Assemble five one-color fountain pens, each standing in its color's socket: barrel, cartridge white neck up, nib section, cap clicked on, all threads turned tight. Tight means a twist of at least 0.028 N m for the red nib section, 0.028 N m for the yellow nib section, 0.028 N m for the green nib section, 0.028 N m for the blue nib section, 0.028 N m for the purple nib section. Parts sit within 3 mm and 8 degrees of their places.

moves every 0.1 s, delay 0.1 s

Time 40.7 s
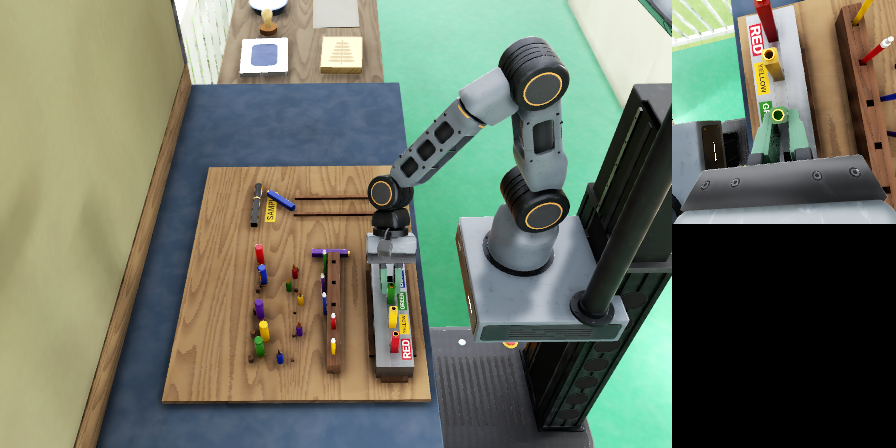C547 R523755440500578437400499500020e582655480

hold
hold
hold
hold
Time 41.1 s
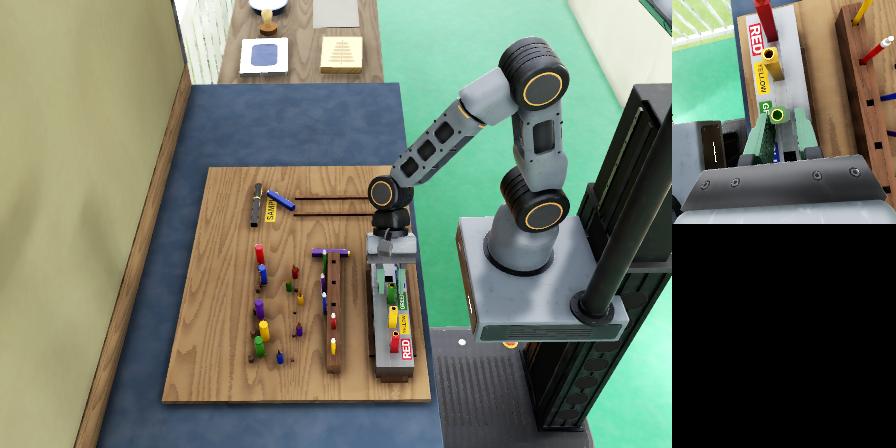C547 R523755440500578437400499500027e582655480

hold
R500486500
R500472500
R500465501
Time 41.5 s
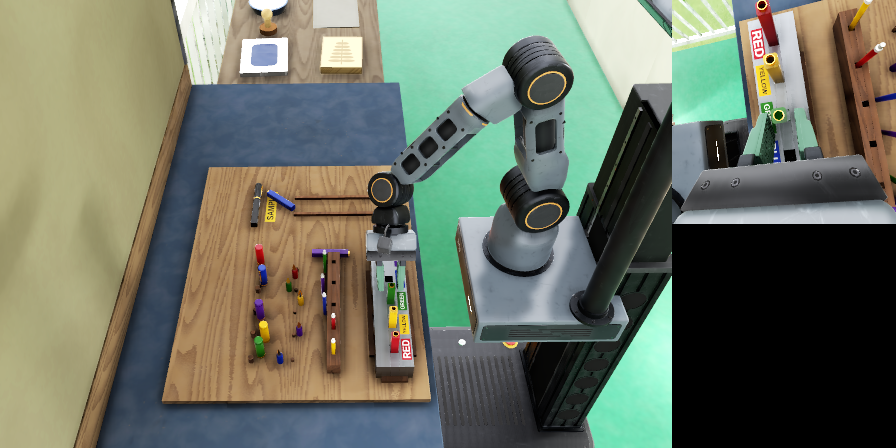C547 R523749440499578437400499500027e586654481

R498465503500499500500
R489473514503497500500
R479485528508495500500
R470496539517491501500
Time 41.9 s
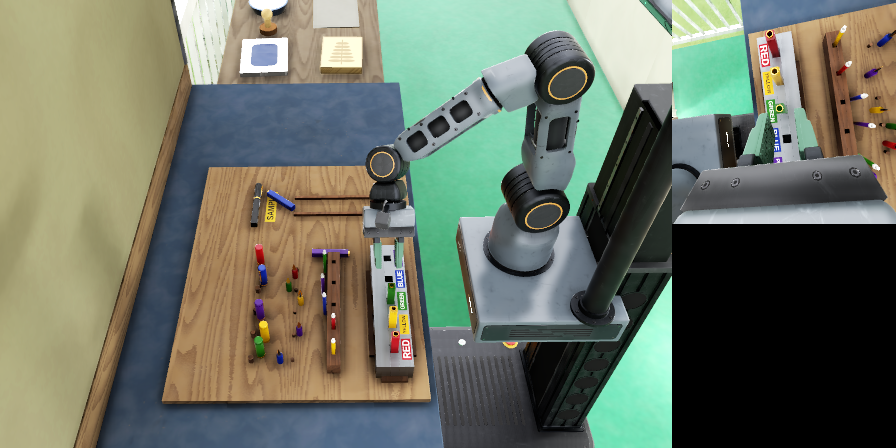C547 R518738447502581442400499495027e590654482

R466502546524486503500
R465506549527484505500
R464509550528484506500
R463510550528484508500
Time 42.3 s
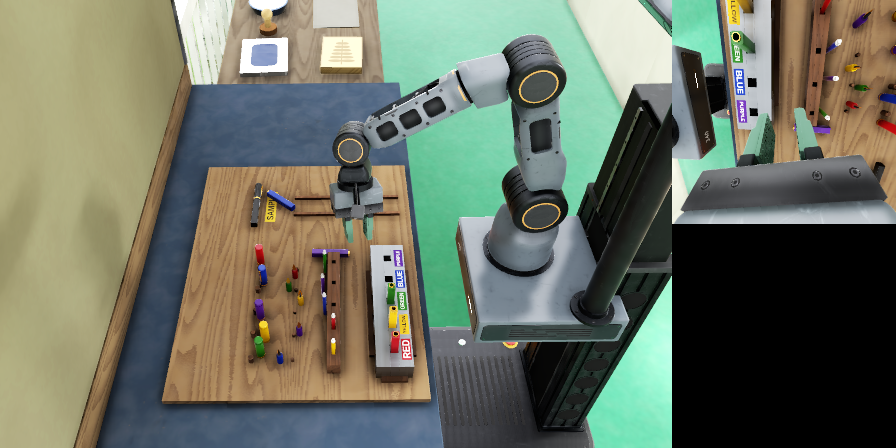C547 R503740468505597477404499473027e578656482

R462510549528483510500
R462510548527483512500
R462511548526483513500
R461512548525483515500
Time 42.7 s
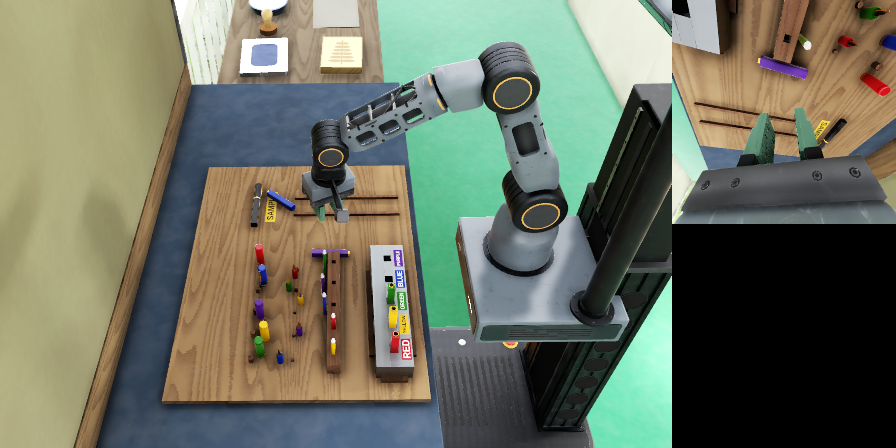C547 R487744489490598517413500450027e569659482

R461513547525483516500
R462513545523484518500
R462513542521484518500
R465516538517486516500
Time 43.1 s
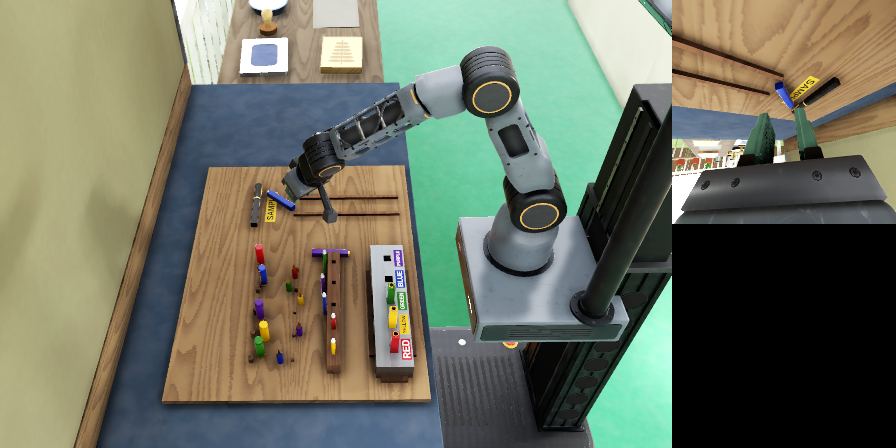C547 R470749510461582543427501431027e562663484

R470520534512489512500
R479521523506493507500
R489519511502497503500
R496511503
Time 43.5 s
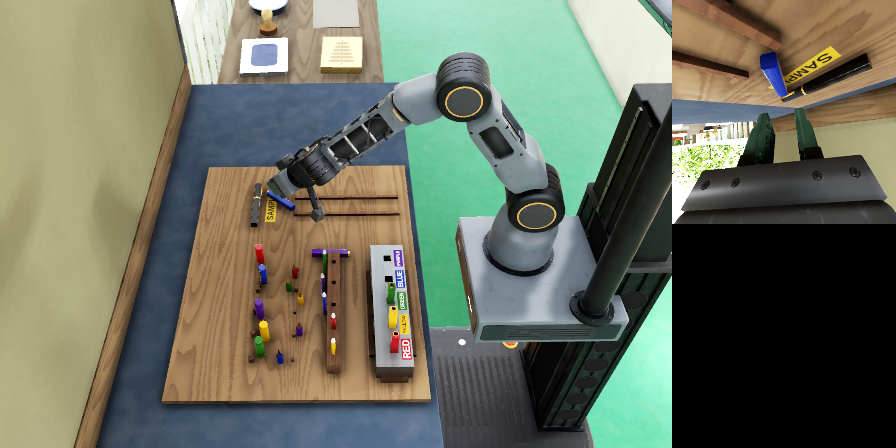C547 R461757520447571546435501424027e553668488

R499504500
hold
hold
hold
R501509500500500501500
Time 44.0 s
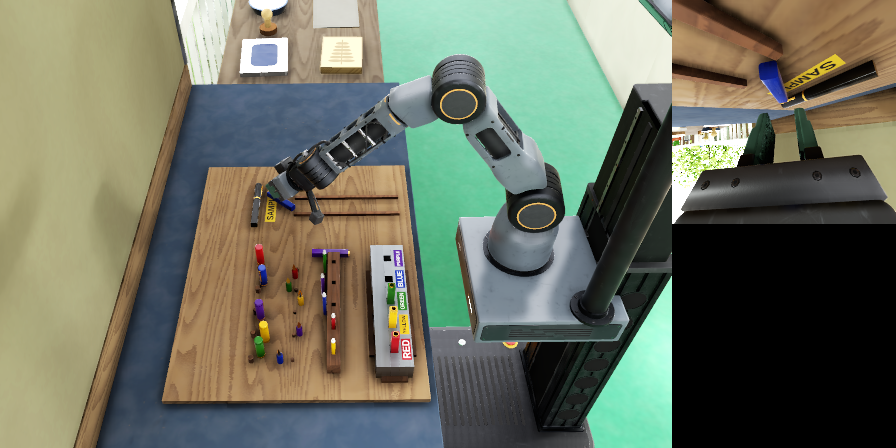C547 R461758520447571546435501424027e553669488

R501518501
R500520501
R500516500
R500509499
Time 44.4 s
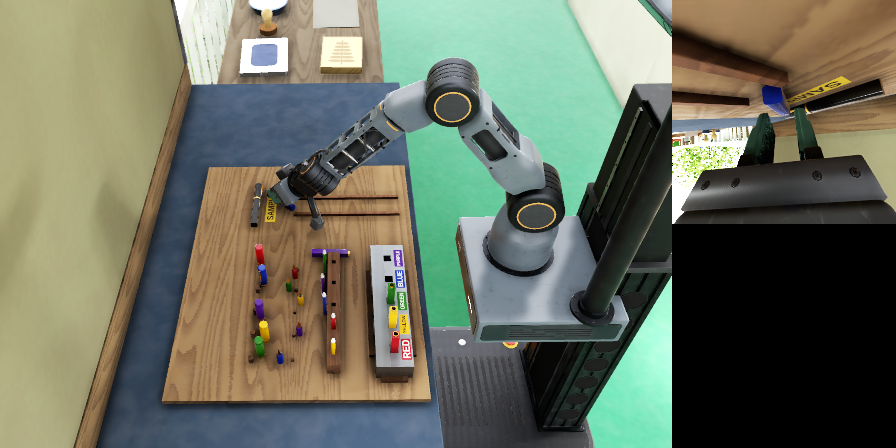C547 R461765521446570546435501424027e549672489

hold
hold
R501499500501500500483
hold
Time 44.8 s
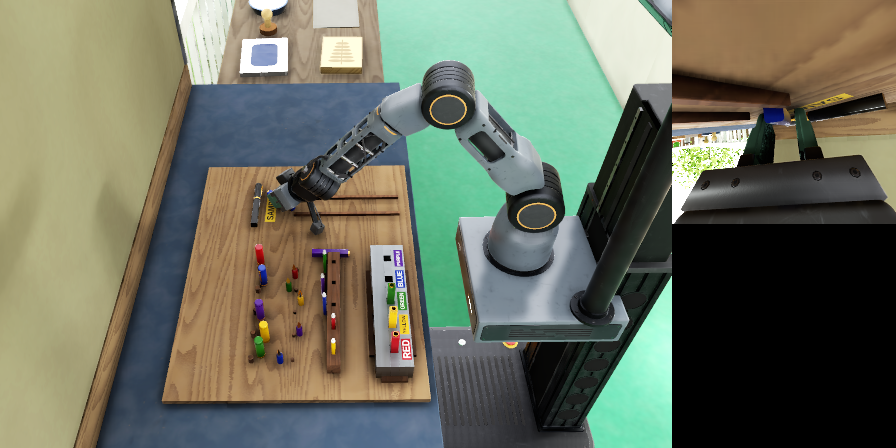C547 R461767521446570546435501424027e549672489

R500500500
hold
hold
hold
hold
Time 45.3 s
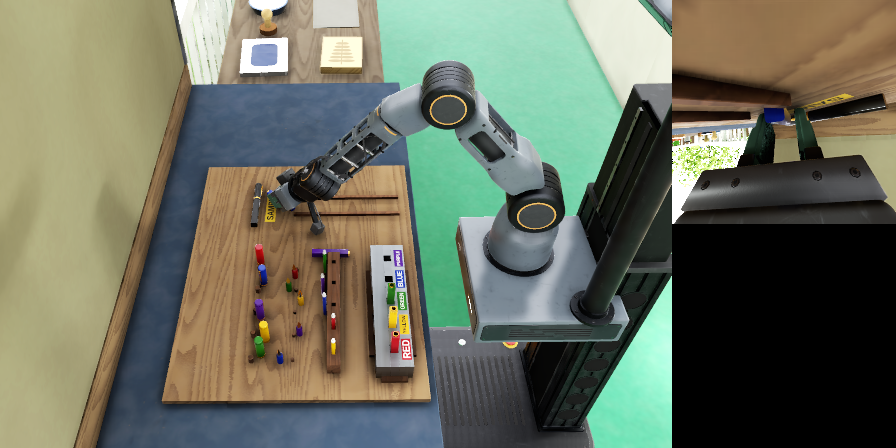C547 R461767521446570547435501424023e549672489

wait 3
R500500500500500500495
hold
hold
R503490498500499500500
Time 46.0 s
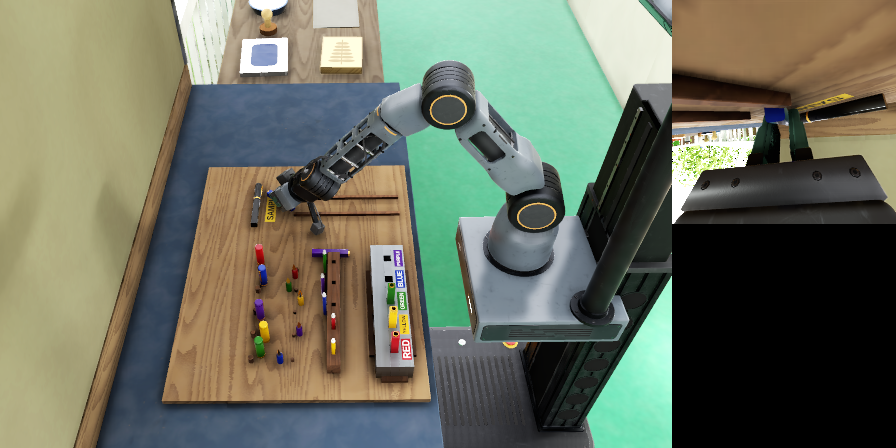C547 R461767521446570547435501424015e549672489

R509482493500497500500
R520481482500492500500
R530486473499488500500
R536493468499486500500
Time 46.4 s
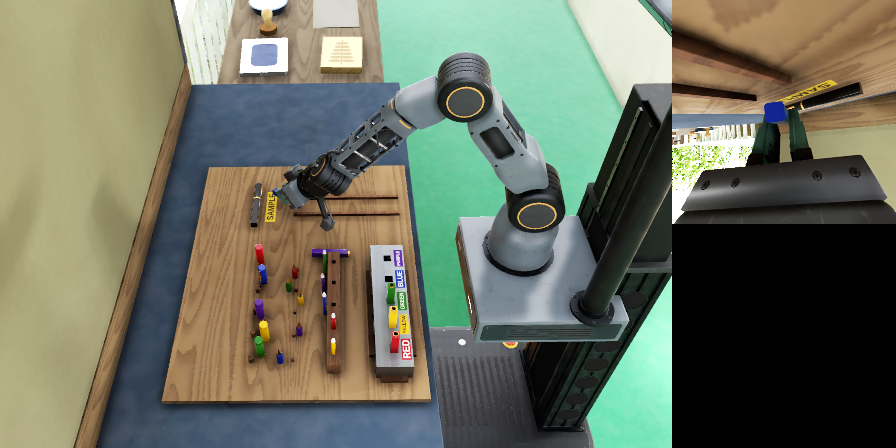C547 R469759513441570541444501417015e559664487

R538499466500485500500
R537505467500485500500
R536509469499486499500
R529512474499490499500
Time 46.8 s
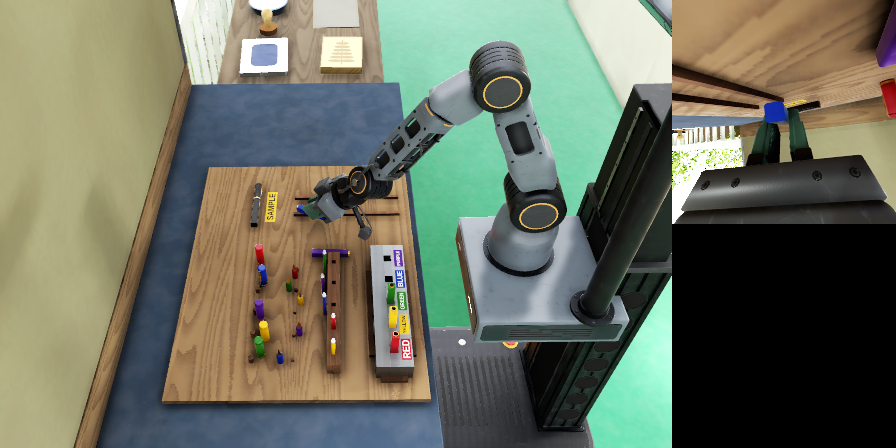C547 R485760499434570527463501407015e571658483

R521514481500494500500
R511514490500497500500
R504511497500498500512
R500506500
